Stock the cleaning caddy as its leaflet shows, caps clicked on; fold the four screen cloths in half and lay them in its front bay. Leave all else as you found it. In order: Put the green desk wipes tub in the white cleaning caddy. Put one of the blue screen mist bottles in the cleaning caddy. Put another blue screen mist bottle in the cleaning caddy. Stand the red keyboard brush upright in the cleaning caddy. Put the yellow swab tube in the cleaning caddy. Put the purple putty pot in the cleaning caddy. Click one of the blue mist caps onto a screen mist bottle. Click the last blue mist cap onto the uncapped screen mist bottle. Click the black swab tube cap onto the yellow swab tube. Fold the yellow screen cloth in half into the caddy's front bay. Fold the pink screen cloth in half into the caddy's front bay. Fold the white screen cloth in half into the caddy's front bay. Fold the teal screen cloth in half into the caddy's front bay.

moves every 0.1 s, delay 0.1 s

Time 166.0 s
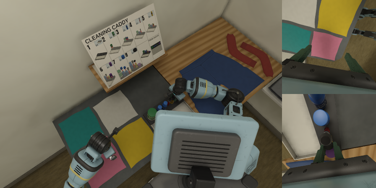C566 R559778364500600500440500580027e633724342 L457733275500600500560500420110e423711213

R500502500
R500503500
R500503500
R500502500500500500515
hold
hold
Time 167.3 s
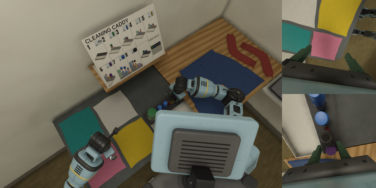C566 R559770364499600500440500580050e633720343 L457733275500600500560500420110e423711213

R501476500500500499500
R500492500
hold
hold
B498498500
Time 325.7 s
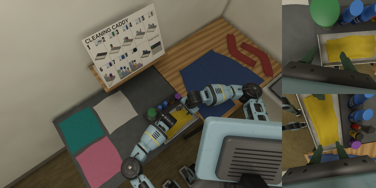C566 R571766337500600500440500580046e648711345 L533776314496599512596501527071e487719247

R482500489 L480495484497518500496
R482500488 L479495484497517500500
R481500488 L478495484497517500496
R481500488 L478495484497518500500
R481500488500500500503 L478495484497518500496e485491484
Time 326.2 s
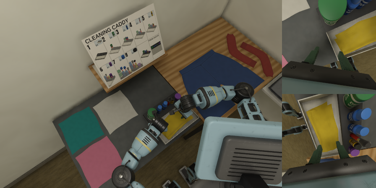C566 R561766330500600500440500580046e637711345 L522773306499600507600501494063e478717238

R481500488 L478495484497518500500
R481500488 L478496483497518500496
R482500488 L479496483498517501500
R481500488 L478495484498517501495
R481501490 L478496485497517500500
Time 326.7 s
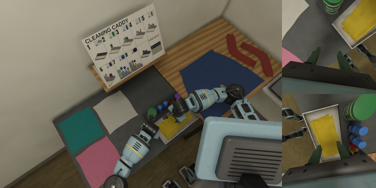C566 R551766323501600500440501580049e625711343 L510770297500600503592501462050e471713228

R480501490 L477497485497517500500
R475501490501500501500 L473497485498517500500
R469502490e470498491 L468497485499517500500e488492478
R465503491e466498488 L464499485500516500500
R464503492e466500486 L464500487500516500500
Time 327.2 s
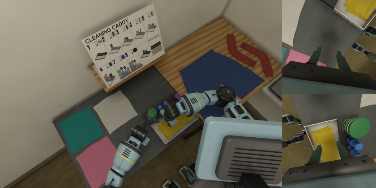C566 R536767318500600500440500580049e611711339 L494769288500600500576500435050e465710217

R467503493e469501485 L467500488500515500500
R471503495e474501486 L471500490500513500500
R478502496e480500489 L477500492500509500500
R485503497 L485501495500506500500
L493500498500503501500
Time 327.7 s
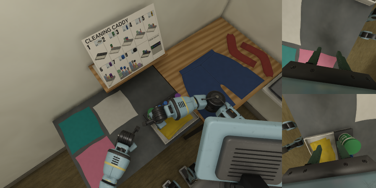C566 R523769315500600500440500580049e598712332 L481769283501600500561500421050e462709208

R498500500 L498499499
hold
hold
hold
B500502500
B500506500
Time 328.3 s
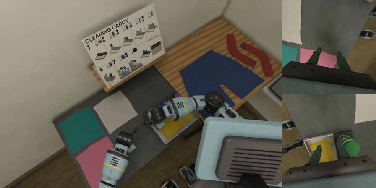C566 R522769315500600500440500580049e597712332 L480769283500600500560500420050e461709208

B500510500
B500514500
B500517500
B500521500
B500524500
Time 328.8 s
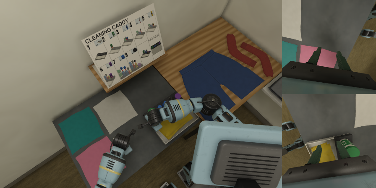C566 R516769310500600500440500580049e591712327 L474769278500600500560500420050e455709203

B500527500
B500531500
B500533499
B500535499
B500536500
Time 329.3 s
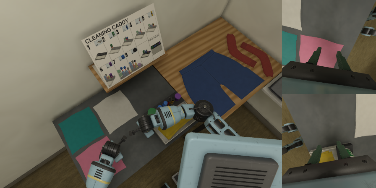C566 R503769300500600500440500580049e578712317 L460769268500600500560500420050e442709193

B500537500
B500538500
B500539500
B500539500
B500539499
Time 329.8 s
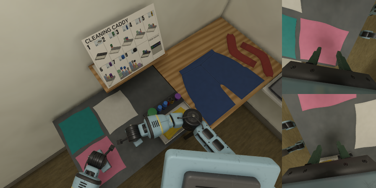C566 R486769288500600500440500580049e562712305 L444769256500600500560500420050e426709181

B500538499
B500536500
B500534500
B500533500
B500530500
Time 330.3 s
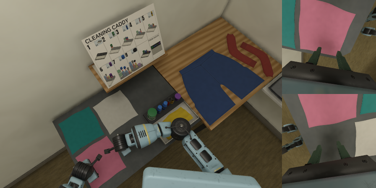C566 R471769276500600500440500580049e547712293 L429769245500600500560500420050e410709169

B500527500
B500524500
B500521500
B500518500
B500514500
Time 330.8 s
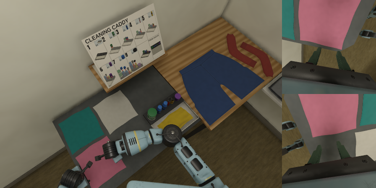C566 R461769269500600500440500580049e537712285 L419769237500600500560500420050e400709162

L500500501 B500510500
B500506500
hold
hold
hold
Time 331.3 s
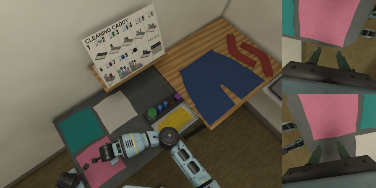C566 R459769267500600500440500580049e534712284 L416769235500600500560500420050e398709160

R500506502 L499506502
R498513503 L497513503
R498520504 L496520505
R497523506499501500500 L496523507500501500500
R497526506 L496526507
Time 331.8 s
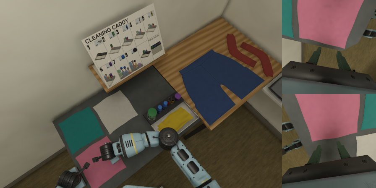C566 R458776269500600500440500580049e534716283 L415777238500600500560500420050e399713162

R497526507 L495526507
R497526506500500499500 L495526506
R497526506 L495526506501501500500
R497526506499501500500 L495526507
R497525506 L495525507e505509509
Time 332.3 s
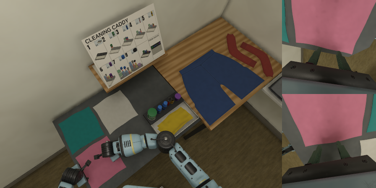C566 R456790272501600498441502581049e532723279 L412791241500600500559500419050e401720166

R498523505 L496523505
R499520504e496506495 L497520504
R499516502 L499515502
R499510500 L500511500
R500506500 L500506500
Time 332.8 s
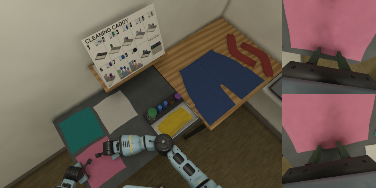C566 R456800273501600498442502581049e530727277 L411800242500600500559500419050e404723168

hold
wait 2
R500501499
R500502499 L500502500
R500503500 L500504500
R500503500 L500504500
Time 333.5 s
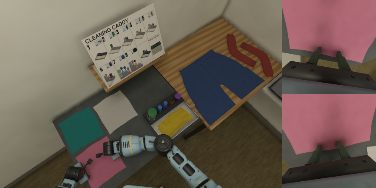C566 R456801273501600498442502581049e530728277 L411801243500600500559501419050e404724168

R500504500 L500504500
R500504500
hold
R500504500
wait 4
R500503500
hold
L500503500
hold
hold
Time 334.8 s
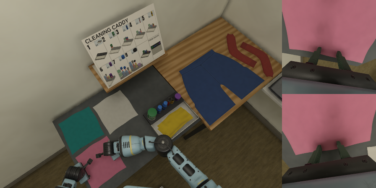C566 R456802273501600499442501581049e530728276 L411801243500600500559501419050e404724169

R500503500500500500500
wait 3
L500504500499500499500
R500503500500500500494 L500504500499500499493
hold
R500504500500500500494 L501504499500500500490
R500504501500499500500
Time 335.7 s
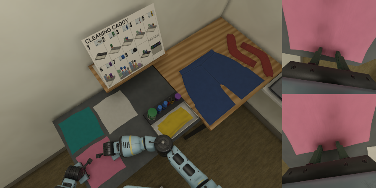C566 R456802273501600499441501581040e530728276 L411801243500600500559500419039e404724169

R500503500500499500494 L501504499499499499495
hold
R500503500500500500495 L500504499500499500494
hold
R500504501500499500494 L501504499499500499495
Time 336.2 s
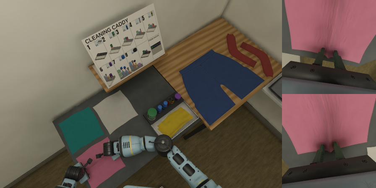C566 R456802273501600499441501580030e530728276 L411801243500600501560501420029e404724169

hold
R500503501500500500494 L500504499499499500494
R500503501500500500500
R500504500500499500494 L501505499500499500494
hold
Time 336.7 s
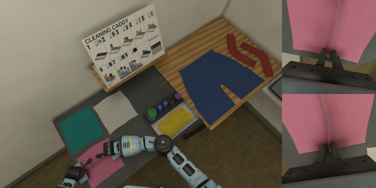C566 R456802273500600499440501580014e530728276 L411802243500600500561500420014e404724169

R500503500500499500495 L501504499499500499495
L500504499499500499500
R500503501500500500497 L500504500500499500497
R500504501500500500500 L500504500500499500500
L501504499
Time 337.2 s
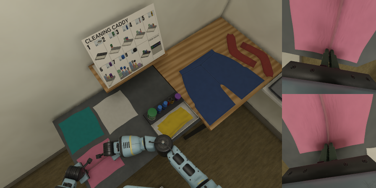C566 R456802273500600499439501579004e530728276 L411802243500600500561500421004e404724169

R500503500500499500500 L501504499499499499495
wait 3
R500504500
hold
hold
R500497500 L501498499500501500500
R501490500 L501491498
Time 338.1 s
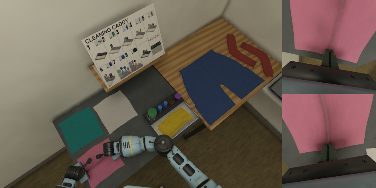C566 R456801273500600499438501579004e530728277 L411801243500600500562500422002e404724169

R501481500500501500495 L501481499500501500500
R501475499 L501474498500501500500
R500472499500502500500 L501472498500501500500
R500472500 L501472498500502500500
R501472501501501500500 L502473499
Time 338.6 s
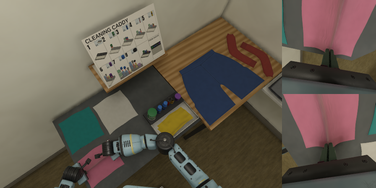C566 R456790273500600499440501580002e532722280 L412790242500600500560500420002e402719166

R502473500501501500500 L502473499499501500500
R504473499e504484507 L504473499500501500500
R505474500500501499500 L505473499500501500500e497485499
R507473501 L508474499
R508474501 L509474500
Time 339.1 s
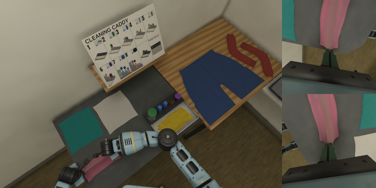C566 R457775273501600500441500581002e534714283 L414775242500600500559500419002e400712166

R510476502500499500500 L511475500500499500500
R512476503 L512475501
R515478504500499500500 L515478503
R518481506 L518481505499499500500
R520485510 L521486509
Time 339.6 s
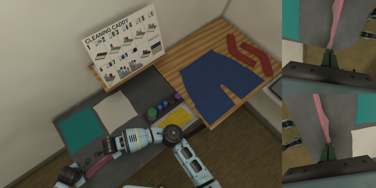C566 R464762275500600500440500580002e541709288 L421762243500600500559500420002e401707168

R522490512 L522490512
R523495514 L523494513e508495518
R523498514 L523498514e509496519
R524500515e524497509 L523500515e510499519
R524500515 L523501515e511500519
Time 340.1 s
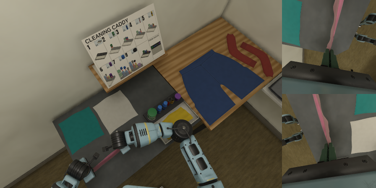C566 R476758282500600500440500580002e553707293 L433758249500600499560499420002e405705178

R523500515 L523500515
R523500515 L523500515
R524501515 L523501515
R524500515 L523500516
R524500515 L524500515
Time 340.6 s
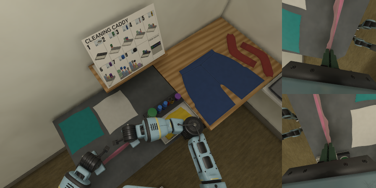C566 R488758290500600500440500580002e567707296 L445758258500600499560499420002e412705189

R523500515499500499500 L523500515
R523501515 L523500515
R523501515500500500500 L523500515
R524500515 L524500515e518497518
R523499515 L523500515
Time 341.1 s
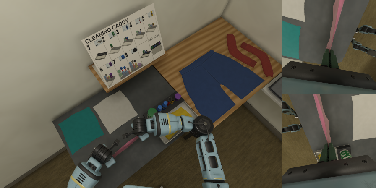C566 R501758298500600500440500580002e579708297 L458758266500600499560499420002e421705199

R521500514e521497499 L521500514
R518500511e517496499 L517500512
R513500508 L513500509
R509500506 L509501506
R505500503 L505499503
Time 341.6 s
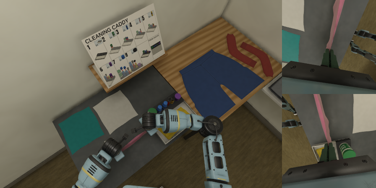C566 R510758304500600500440500580002e587707297 L468758272500600499560499420002e429705205

R502500501
hold
hold
hold
hold
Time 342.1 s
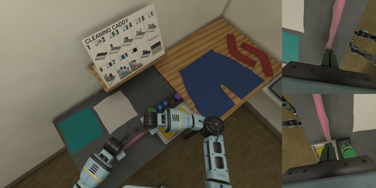C566 R511758305500600500440500580002e588707297 L468758272500600500560500420002e429705206

B500497500
B500493500
B500489500
B500486500
B500482500
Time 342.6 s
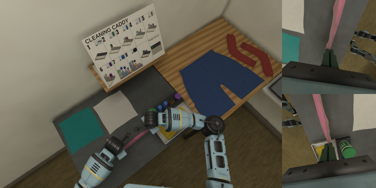C566 R514758307501600500440500580002e591707299 L471758274500600500560500420002e433705208

B500478500
B500475500
B500472500
B500469500
B501467500
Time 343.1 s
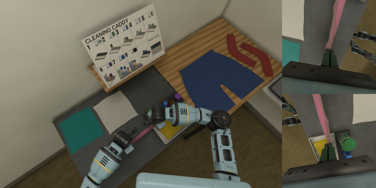C566 R524758315501600500440500580002e602707308 L481758282500600500560500420002e444705216

B501465500
B500463500
B500462500
B500462499
B500461499
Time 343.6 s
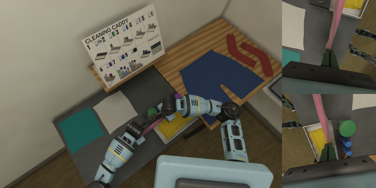C566 R540758327500600500440500580002e618707319 L497758294500600500560500420002e459705229

B500461500
B500462500
B500462500
B501463500
B501465500
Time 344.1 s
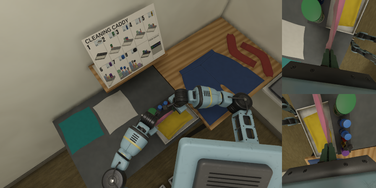C566 R556758339500600500440500580002e634707332 L513758307500600500560500420002e476705241

B500468500
B500470500
B500473500
B500475500
B500478500
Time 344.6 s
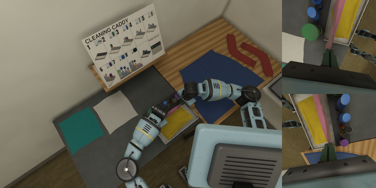C566 R569758349500600500440500580002e647707341 L526758317500600500560500420002e488705251

B500482500
B500486500
B500490500
R499500500 B500494500
hold
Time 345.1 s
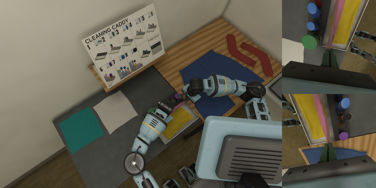C566 R576758354500600500440500580002e652707346 L533758322500600499560500420002e494705255

hold
hold
hold
hold
hold
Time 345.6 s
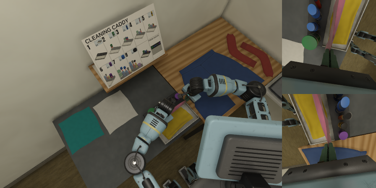C566 R576758354500600500440500580002e652707346 L533758322500600500560500420002e494705255

R499503501 L499503501
R498506501 L498506501
R497510502 L497510502
R497511503 L497511502
R497512503 L497512503
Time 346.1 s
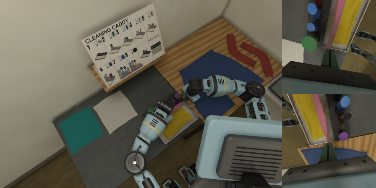C566 R575761355501600500440500580002e651708346 L532761322500600499560499420002e494707255

R497513502 L497512503501500500500
R497513501 L497513502
R498513501 L497513501
R499513501 L499514501
R500513500501500501500 L500513500
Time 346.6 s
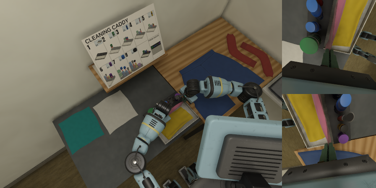C566 R574768356501600500440500580002e650712345 L530768323500600500560500420002e494711255

R501512498502500502500 L502512498502499502500
R503512496503500503500 L503512496503499503500
R504511494504500503500 L504511494504500503500
R505509494504500503500 L504509493504500503500
R505509493504500503500 L504509493505500503500
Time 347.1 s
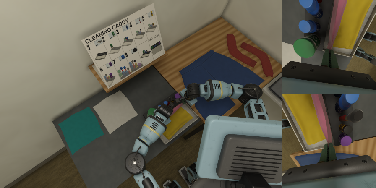C566 R575774354497600505440494580002e654714345 L532774321496600505560506420002e493714253

R505509493505500504500 L505509494505500504500e495500496
R506509493505500504500 L505509493505500504500
R505508492505500504500 L505508493505500504500
R505508493506500504500 L505508493506500504500
R505508493506500505500 L505508493506500504500
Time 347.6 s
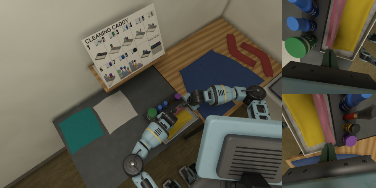C566 R578779350490598514441482579002e661717343 L535779318489598514559518421002e491715251

R506508493505500505500e512502496 L505509493505500504500
R505508493505500504500e510500497 L505508493505500505500
R505508493506500504500 L505507493506500505500
R505508492506500504500 L505508493506500504500
R506507492505500505500 L505508493506500504500
